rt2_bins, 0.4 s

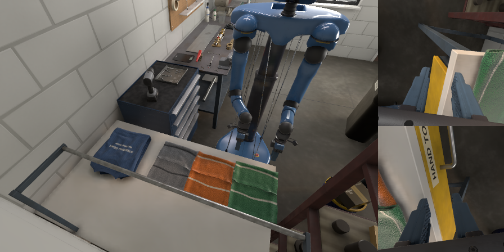R 504 -75 853, 35 0 -94, -94 0 -35, 35. L 512 160 861, 31 0 -95, 95 0 31, 35. Base. Camera 1331 -99 1902, -63 -25 -74, -36 93 -2

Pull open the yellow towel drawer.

0 113 94 113 129 114 128 161 128 128 128 128 128 128 161 128 128 128
